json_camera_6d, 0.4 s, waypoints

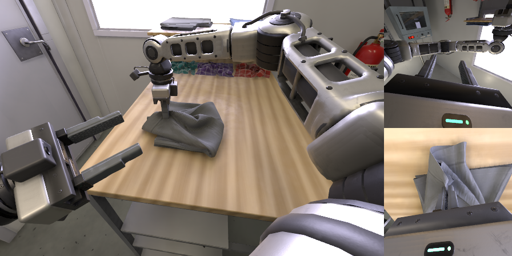R -90 -49 562, 0 77 64, -2 -64 76, 4. L -102 10 240, 81 -45 38, -58 -71 40, 56. Base. Head -34 40. Camera 1191, 0 -77 -64
{"right": {"position": [-0.090, -0.049, 0.562], "rotation": [-1.000, 0.013, -0.021, -0.025, -0.644, 0.765], "gripper": 0.004}, "left": {"position": [-0.102, 0.010, 0.240], "rotation": [-0.089, 0.540, 0.837, -0.581, -0.711, 0.396], "gripper": 0.056}, "base": [0.000, 0.000, 0.000], "head": [-0.600, 0.699]}

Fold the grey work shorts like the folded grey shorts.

{"right": {"position": [-0.090, -0.081, 0.523], "rotation": [-1.000, 0.018, -0.024, -0.030, -0.646, 0.763], "gripper": 0.005}, "left": {"position": [-0.102, 0.011, 0.239], "rotation": [-0.102, 0.536, 0.838, -0.585, -0.713, 0.385], "gripper": 0.056}, "base": [0.000, 0.000, 0.000], "head": [-0.599, 0.699]}
